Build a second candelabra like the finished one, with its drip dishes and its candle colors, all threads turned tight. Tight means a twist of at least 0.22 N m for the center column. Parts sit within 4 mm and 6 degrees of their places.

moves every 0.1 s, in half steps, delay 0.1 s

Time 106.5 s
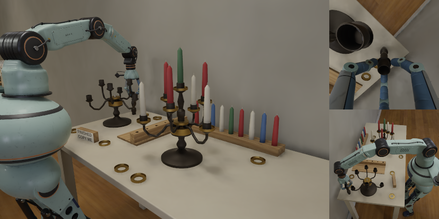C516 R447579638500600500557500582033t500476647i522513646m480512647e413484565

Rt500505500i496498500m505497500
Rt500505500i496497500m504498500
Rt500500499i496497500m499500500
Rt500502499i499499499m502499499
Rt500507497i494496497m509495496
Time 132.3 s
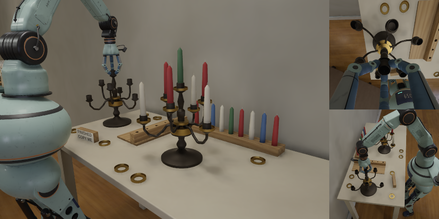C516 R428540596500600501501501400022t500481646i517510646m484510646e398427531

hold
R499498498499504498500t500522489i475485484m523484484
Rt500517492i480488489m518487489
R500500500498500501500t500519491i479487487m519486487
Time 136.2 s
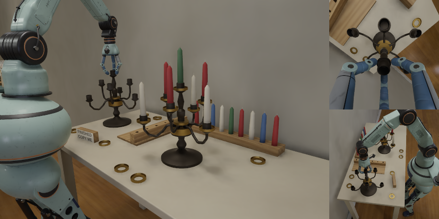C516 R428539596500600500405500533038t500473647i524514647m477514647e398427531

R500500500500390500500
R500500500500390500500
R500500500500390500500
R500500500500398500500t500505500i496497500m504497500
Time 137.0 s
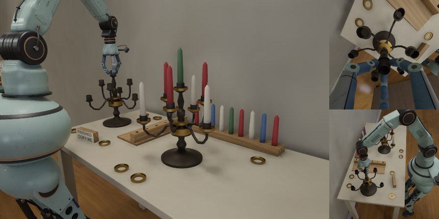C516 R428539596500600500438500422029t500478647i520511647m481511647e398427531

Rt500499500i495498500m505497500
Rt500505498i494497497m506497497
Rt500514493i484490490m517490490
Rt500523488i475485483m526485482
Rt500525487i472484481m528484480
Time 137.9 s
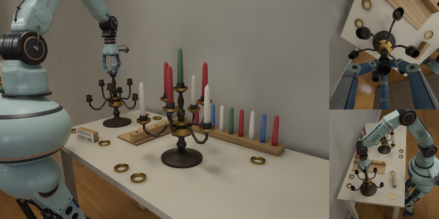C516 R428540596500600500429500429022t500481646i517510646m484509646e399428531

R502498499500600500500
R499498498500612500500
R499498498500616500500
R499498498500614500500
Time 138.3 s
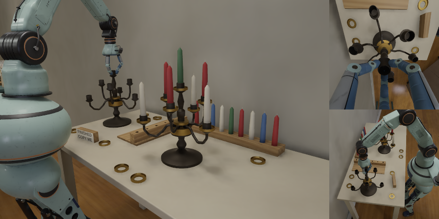C516 R428540596500600500400500496022t500481646i517510646m484509646e399428531

R499498498500616500500
R499498498500614500500
R499498498500614500500
R499498498500616500500
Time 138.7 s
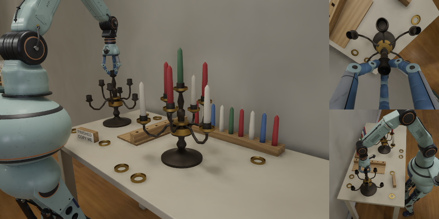C516 R428540596500600500432500573022t500481646i517510646m484509646e399427531

R499498498500616500500
R497498500500616500500
R497498500500616500500
R497498500502616499500m527483480
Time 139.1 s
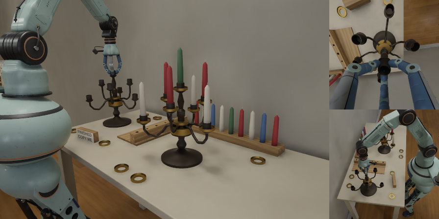C516 R428540596500600500512500599022t500481646i517510646m484509646e399428531

R498498501502614499500
R498498501500616500500
R498498501500614500500
R498498501502614499500
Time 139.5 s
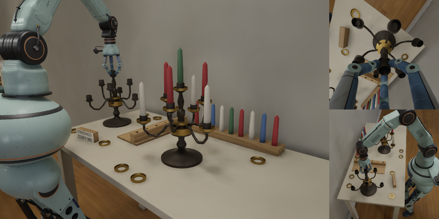C516 R428540595500600500583500556022t500481646i517510646m484509646e398428531

R498498501502616499500
R498498501502614499500
R500498500502614499500
R500498500500616500500
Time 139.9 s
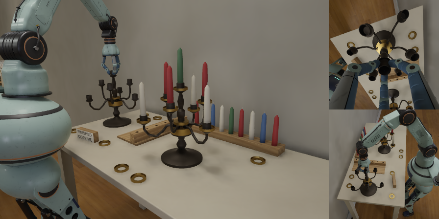C516 R428540595500600500596500473022t500481646i517510646m484509646e398427531

R500498500500614500500
R500498500502616499500
R500498500502614499500
R500498500500614500500
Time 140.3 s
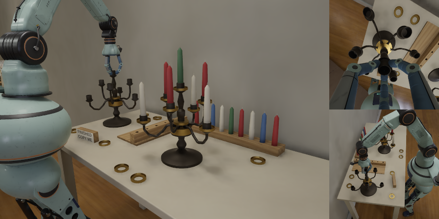C516 R428540596500600500541500409022t500481646i517510646m484509646e398428531

R500498500500606500500m526482481
R500498500502566499500
R500498500500524500500
hold
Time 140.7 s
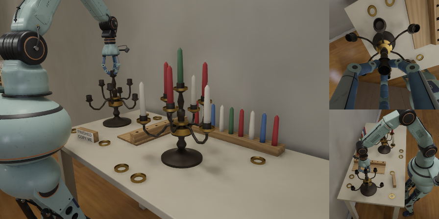C516 R428540596500600500481500402022t500481646i517510646m484509646e399428531

hold
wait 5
Rt500512495i485491492m514490492
Rt500501500i499500500m501500500
Rt500498500i502501500m498501500
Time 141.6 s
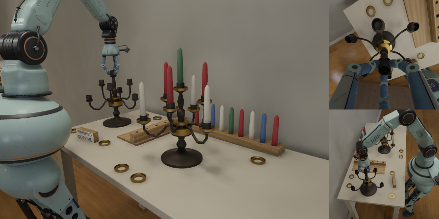C516 R428540596500600500481500402023t500481646i517510646m484509646e399428531

R500498500t500496500i503502500m497502500
Rt500494499i505503499m494503499
Rt500494500i505503500m494503500
Rt500497500i503501500m496502500
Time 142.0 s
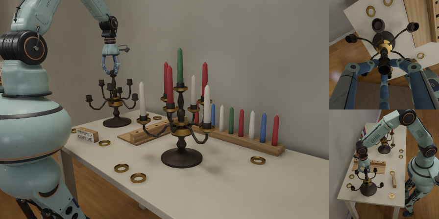C516 R428539596500600500481500402032t500475646i521513646m480512646e399428531

hold
R500500500500474500500
R499500498500428500500
R499500498500396500500
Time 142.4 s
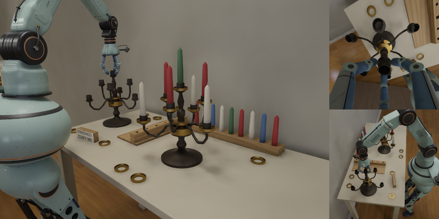C516 R428540596500600500496500400037t500474646i523513646m477513646e398427531

R500500500500388500500
R501500502500386500500
R500500500500388500500
R502500499500384500500
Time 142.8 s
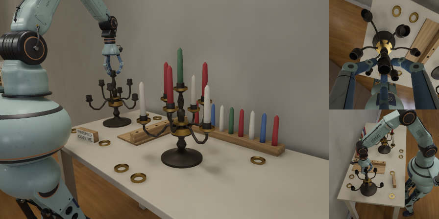C516 R428540596500600500572500430037t500474646i523513646m477513646e398427531

R502500499500386500500
R500500500498386501500
R500500500498384501500
R500500500500384500500
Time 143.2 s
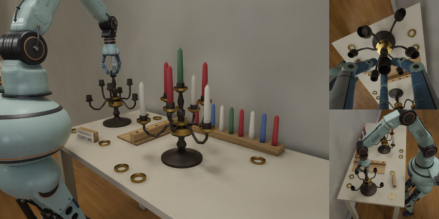C516 R428540595500600500600500509037t500474646i523513646m477513646e398427531

R500500500500388500500
R500500500498386501500
R500500500498384501500
R500500500500386500500
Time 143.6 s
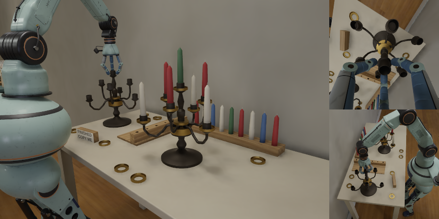C516 R428540595500600500558500581037t500474646i523513646m477513646e399427531

R500500500500386500500
R500500500500388500500
R500500500500388500500
R500500500499386498500
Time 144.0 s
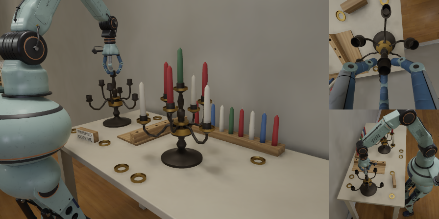C516 R428540595500600500477500597037t500474646i523513646m477513646e398427531

R500500500499384498500
R498500501498384501500
R500500500498386501500
R500500500500386500500
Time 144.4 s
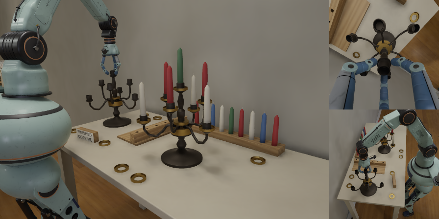C516 R428540595500600500411500546037t500474646i523513646m477513646e398428531

R500498500500386500500
R500498500500386500500
R500500500500386500500
R500502500500412500500t500505500i496498500m504498500
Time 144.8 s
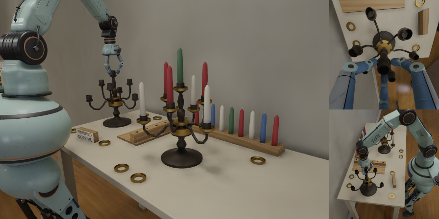C516 R428539595500600500407500463037t500474646i523513646m477513646e398427531

R500500500500456500500
Rt500505500m504498500
Rt500505500i496498500m504498500
Rt500499500i496498500m504498500
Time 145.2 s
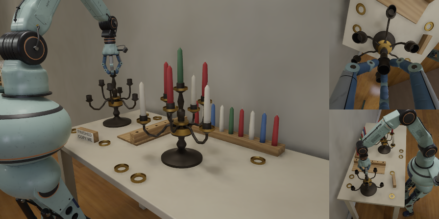C516 R428539595500600500422500437029t500478647i520511646m481511647e398427531

Rt500499500i496498500m504498500
Rt500505498i496498498m504497498
Rt500515494i485491492m515491492
Rt500523489i475486484m525486484
Rt500525487i472484481m528484480
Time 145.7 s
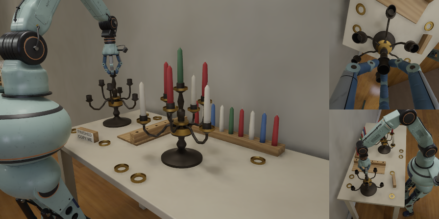C516 R428540596500600500422500437024t500480646i517510646m483510646e398427531

R500500500500510500500i473485481m527484481
R500500500500528500500t500523488
R500500500500554500500
R500500500500582500500
